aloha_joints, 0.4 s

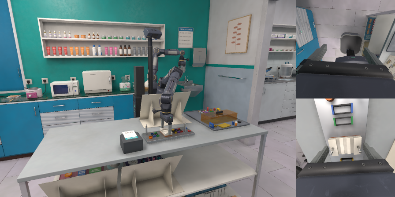R joints 95 49 -32 59 37 61 48, -129 -736 50, 0 0 -100, -8 100 0, 102. L joints -19 14 4 87 -19 87 26, 419 151 385, 0 0 -100, 0 -100 0, 110. Torso joints 574. Base. Camera -527 -1747 537, 25 94 -23, 97 -26 -1
[-0.338, 0.246, 0.072, 1.519, -0.338, 1.525, 0.450, 1.00, 1.661, 0.861, -0.560, 1.027, 0.638, 1.065, 0.838, 0.93, 0.574, 0.000, 0.000, 0.000]

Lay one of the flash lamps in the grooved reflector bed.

[-0.338, 0.246, 0.072, 1.519, -0.338, 1.526, 0.450, 1.00, 1.541, 0.689, -0.586, 1.128, 0.541, 1.104, 0.770, 0.56, 0.574, 0.000, 0.000, 0.000]
